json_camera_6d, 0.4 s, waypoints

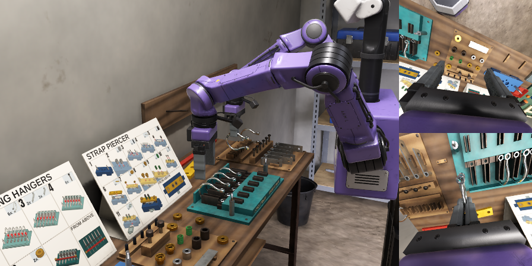R 139 1 1812, 2 94 33, -46 30 -84, 8. L 15 95 1265, 2 95 32, -26 31 -91, 94. Base. Camera 759, -2 -95 -32
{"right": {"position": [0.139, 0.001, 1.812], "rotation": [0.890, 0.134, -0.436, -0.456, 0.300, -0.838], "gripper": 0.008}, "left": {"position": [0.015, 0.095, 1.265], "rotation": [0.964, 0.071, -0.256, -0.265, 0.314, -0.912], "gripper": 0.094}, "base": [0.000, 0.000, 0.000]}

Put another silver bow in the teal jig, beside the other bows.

{"right": {"position": [0.121, 0.049, 1.740], "rotation": [0.890, 0.133, -0.436, -0.455, 0.295, -0.840], "gripper": 0.005}, "left": {"position": [0.015, 0.095, 1.265], "rotation": [0.964, 0.071, -0.256, -0.265, 0.314, -0.912], "gripper": 0.094}, "base": [0.000, 0.000, 0.000]}
